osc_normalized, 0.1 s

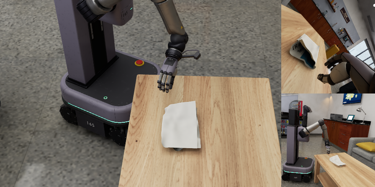R 436 -209 512, 6 -38 -92, 14 -91 39, 30, tips 15 18 105, 17 59 106, 4 61 105, -11 60 102. Camera 1108 -1379 1699, -42 61 -67, 85 53 -5

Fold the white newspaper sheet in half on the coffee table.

[-0.002, -0.006, -0.001, 0.025, 0.026, 0.053, 0.25, 0.000, 0.000, 0.000, 0.000, 0.000, 0.000, 0.000, 0.000, 0.000, 0.000, 0.000, 0.000]
